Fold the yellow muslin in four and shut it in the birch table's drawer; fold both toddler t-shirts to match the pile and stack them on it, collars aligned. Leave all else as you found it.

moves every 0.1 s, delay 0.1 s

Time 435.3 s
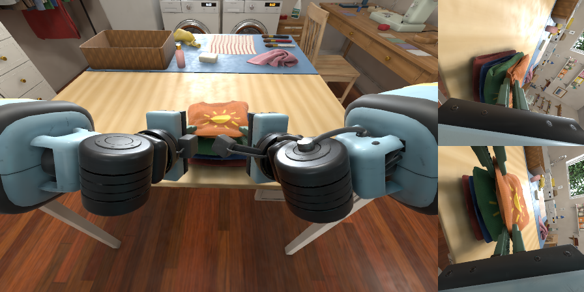C548 R513566325479550584501414551007e598517287 L484565326524550583501414552008e395531291

hold
hold
R500499501500500500504 L500499501500500500503
R500498502500500500515 L500497502500500500514
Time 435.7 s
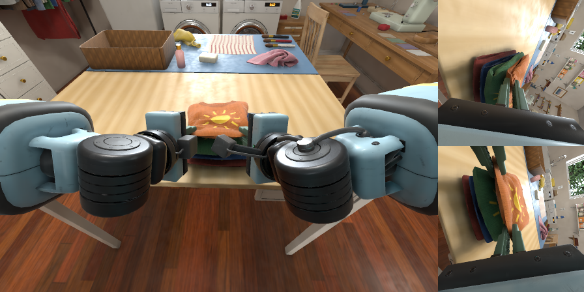C548 R513566325479550584501414551012e598517287 L484565326524550583501414552011e395531291

R500497502 L500497502
R500497501 L500497501
R500497498499500500500e499493498 L500498498
R500498495 L499499495499500500500
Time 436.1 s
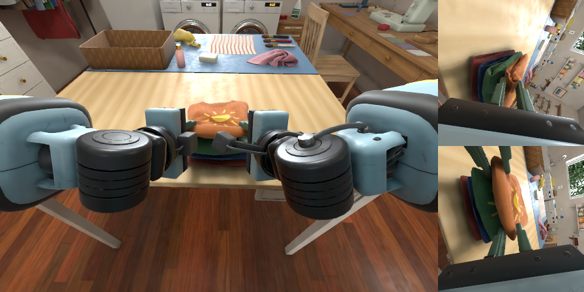C548 R513564326479550584501414552022e598515287 L484563326524550583501414552022e395530290

R500499491498500500500 L499499491498500500500
R501499489497500500503 L499499489497500500503
R501500487496500500500 L499500487496500500500
R501500486496500500500 L498500486496500500500
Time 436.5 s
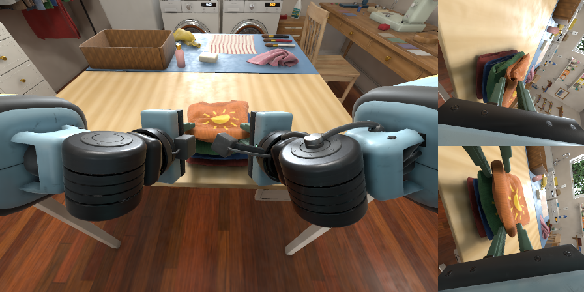C548 R513564321479554582501417555025e598514286 L483563322524554581501417555025e394529290

R502500487495500500500 L498499487495500500500
R502499489495500500505 L498499488495500500506e500491498
R503497490494500500500 L498497490494500500500e498489497
R503494491493500500505 L497494491493500500504e496493497
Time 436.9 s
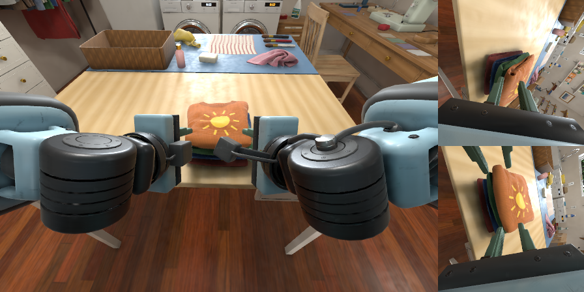C548 R513564317478559578501420560030e599513286 L482563317524559577501420560031e394528290

R505491492492500500500 L496490492492500500500e494492496
R506488493491500500505 L494487492491500500505
R506484494491500500500 L494484495491500500500
R506486495490501499505 L493486496490500500505
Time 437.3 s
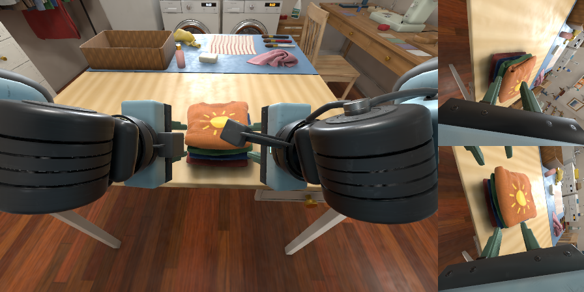C548 R516560313478568570501428570040e602509282 L480559314524568569501428570040e392524288

R506485497490501500500e509499493 L493484498490500500500
R507484499490500500505e511504494 L493484500489500500505
R508483500489500500500e509502494 L494483501489500501500
R508481500488500500505 L493481501489500501505
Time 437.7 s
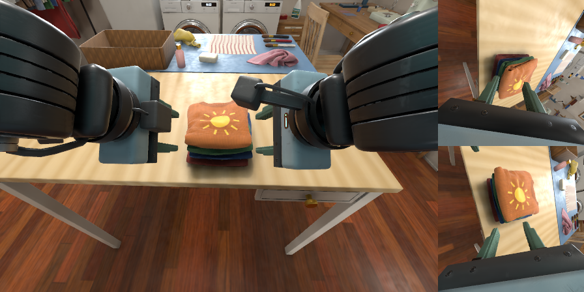C548 R519551312479579558502441581050e608507278 L477550313523579556502442581050e388518284

R507482500488500500500 L492481500489500500500
R506483501489500500504 L493483501489500500505
R505486501491500500500 L494486501491499500500
R504489501494500500500 L496489501493500500500
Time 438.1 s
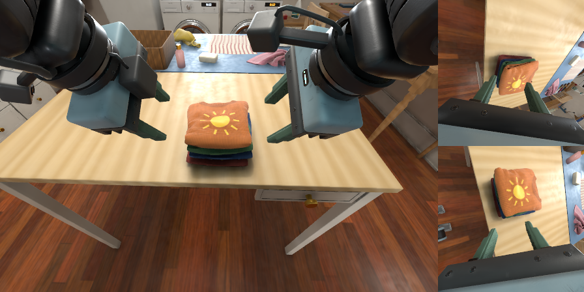C548 R521544312478586545501454589059e609506276 L474544313523586545502454589060e387516283

R503494500497500500500 L498494500
hold
L500500500
hold
hold
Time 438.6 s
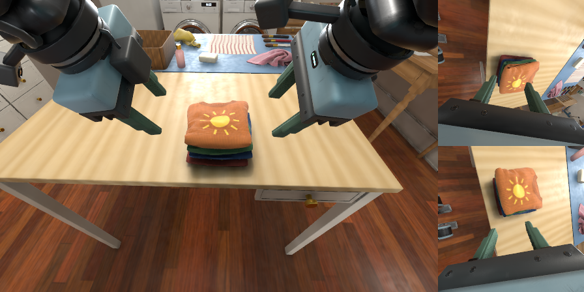C548 R522542312478588542501457590059e609506276 L474541313523588541502458591060e387515283

hold
hold
R499500501
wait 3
R507496499499501499509e502502500 L493496499499499501508e497496495
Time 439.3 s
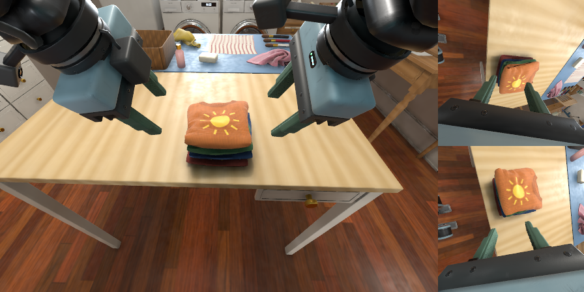C548 R522542312478588542501457590059e609506276 L474541313523588541502458591060e387515283

R514492498497501497517e504505500 L486493499497499503517e495494493
R520490497496502496500e506503497 L480490499496498504500e493493491
R523489497496502495510 L477489499496498505511
R526486498496502494500 L474486499496498506500
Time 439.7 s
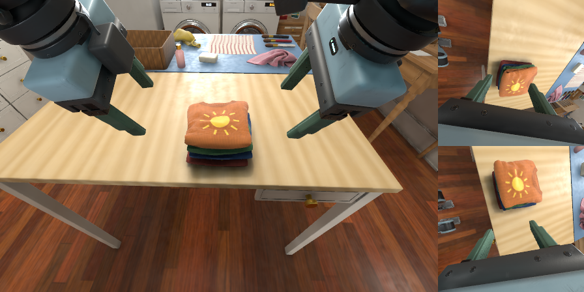C548 R530538311484591538501462592085e612507274 L466538312517591537502462593085e384513279

R527485497495502493509 L472486498495498507508
R527485497495503494500 L472486499495498506500
R526485497495503494508 L473486499495498506509
R524486497495502494500 L475487498496498506500
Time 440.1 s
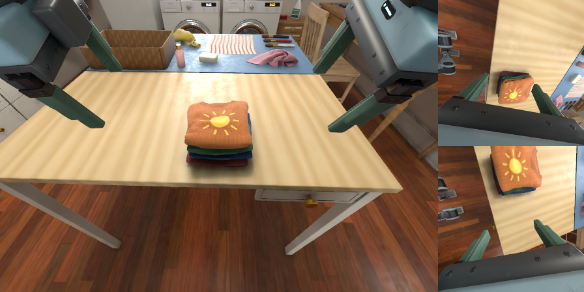C548 R541532309493595531501469595102e614505271 L454531312508595530503469595102e381511276

R522487498496502495508e504493492 L477488499496498505508
R518490498497502496500 L481490499497498504500
R514492498497501497500 L486493499498499504500
R508497499 L493496500
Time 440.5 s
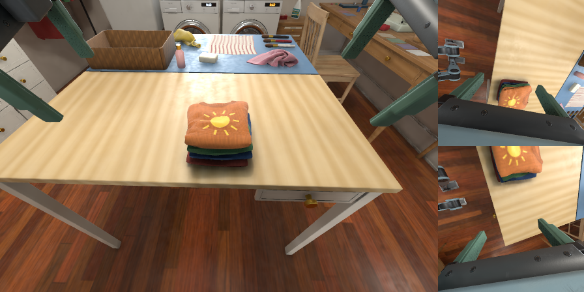C548 R549528308499596527502473596110e616503268 L446528311502596527502473596110e380509274

L498499500
R500500500500501499500
hold
hold
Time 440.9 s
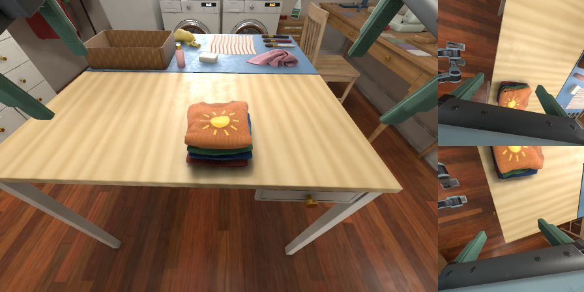C548 R550527308501597526502474597110e616503268 L445527311501597526502474596110e380509274

hold
hold
hold
hold
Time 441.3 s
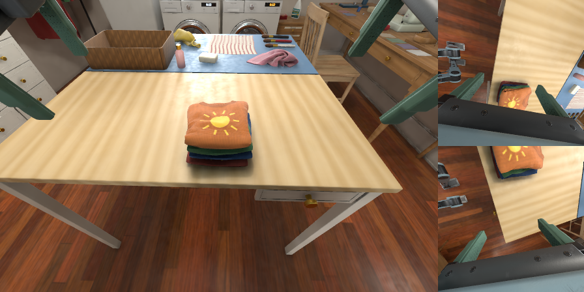C548 R550527308501597526502474597110e616503268 L445527311501596526502474596110e380509274

hold
hold
hold
hold
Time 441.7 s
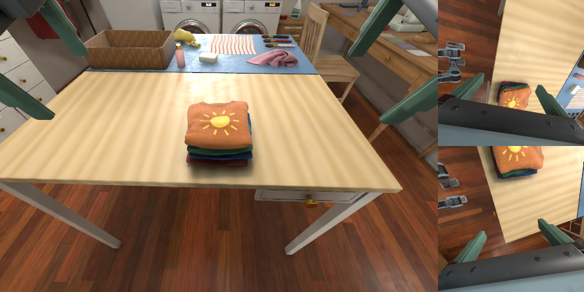C548 R550527308501597526502474597110e616503268 L445527311501596526502474596110e380509274

done
